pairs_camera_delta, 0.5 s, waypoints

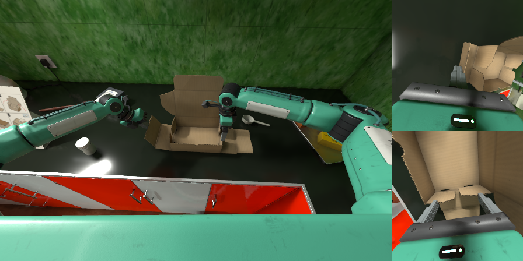R 126 -6 719, 0 61 80, 5 -79 61, 100. L -236 -15 745, 46 41 79, 89 -25 -38, 0. Base. Head 0 52. Camera 653, 0 -62 -79

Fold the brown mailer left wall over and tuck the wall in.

R: position x=+0 y=+7 z=+6 rotation rx=-0.2 ry=+0.0 rz=-0.1 grip=+1 | L: position x=+68 y=-35 z=-30 rotation rx=+13.0 ry=-16.6 rz=+7.4 grip=+40
